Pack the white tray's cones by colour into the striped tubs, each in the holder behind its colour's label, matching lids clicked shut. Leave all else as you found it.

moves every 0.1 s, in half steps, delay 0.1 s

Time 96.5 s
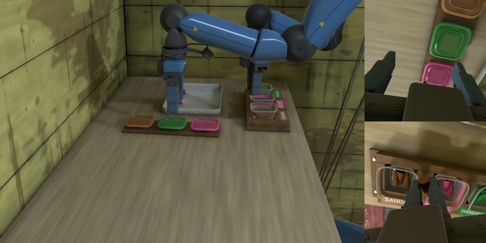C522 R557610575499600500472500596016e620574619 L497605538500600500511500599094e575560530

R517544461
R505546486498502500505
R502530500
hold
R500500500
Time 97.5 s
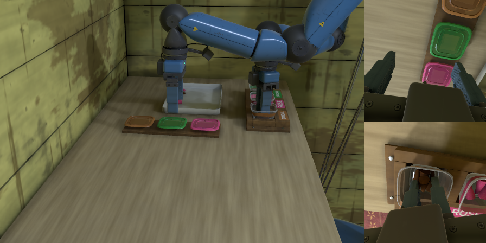C522 R561620565500600500476500597021e621574618 L497605538500600500511500599094e575560530

R464448521500502502500
R439464536500504502500
R419480547501506504500
R410492554500506506500
R409500556500506506500
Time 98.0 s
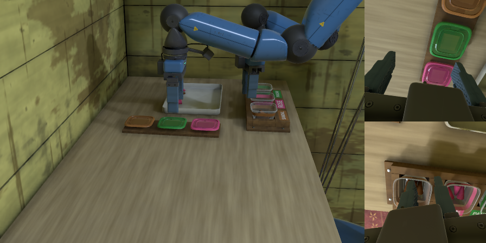C522 R549609572498600500478500598030e614572616 L497605538500600500511500599094e575560530

R409504556500506506500
R409506556500508506500
R407508556500508508500
R406510554500506508500
R408512554500506506500
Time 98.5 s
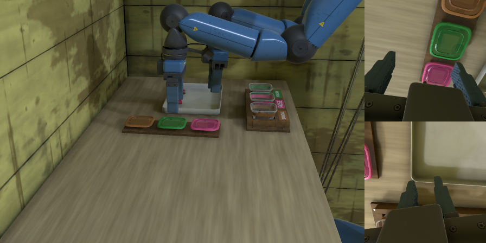C522 R523610588492600499485500599030e600567617 L497605538500600500511500599094e575560530

R410516554500508506500
R414520551500508508500
R430526542500504506500
R450530529499502504500
R475520515
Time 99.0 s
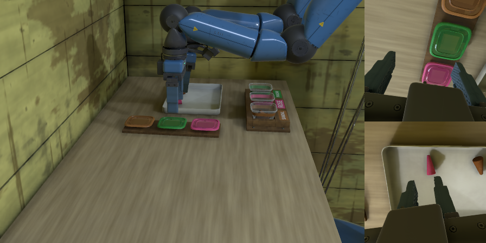C522 R499615602487599499491500600030e585559620 L497605538500600500511500599094e575560530

hold
hold
R501500498
hold
R500504500
